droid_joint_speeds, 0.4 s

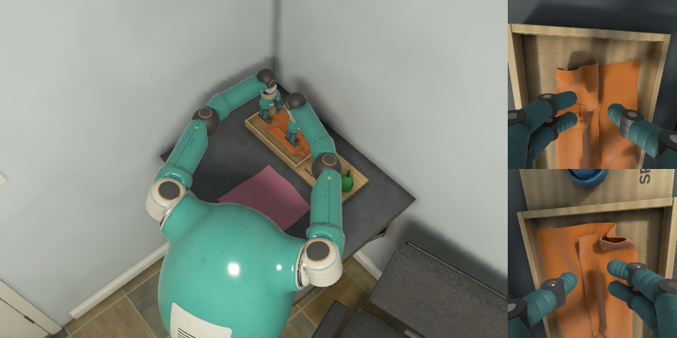R joints 105 10 -70 34 -106 84 72, 640 28 75, 14 -7 -99, -88 44 -16, 30, tips 0 -24 146, 12 23 147, -12 23 147. L joints 100 34 -74 37 -91 76 -2, 703 169 74, 14 -7 -99, 89 -43 16, 30, tips 0 24 145, 12 -23 147, -12 -22 146. Torso joints 433. Base. Camera -445 -296 1550, 50 24 -83, 41 -91 -2

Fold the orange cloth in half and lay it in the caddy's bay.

[0.01, -0.01, 0.00, -0.04, -0.01, -0.01, -0.02, 0.76, 0.000, 0.000, 0.000, 0.000, 0.000, 0.000, 0.000, 0.000, 0.000, 0.00, -0.01, 0.01, -0.04, 0.00, -0.01, -0.02, 0.76, 0.000, 0.000, 0.000, 0.000, 0.000, 0.000, 0.000, 0.000, 0.000, 0.000, 0.000, 0.000, 0.000]
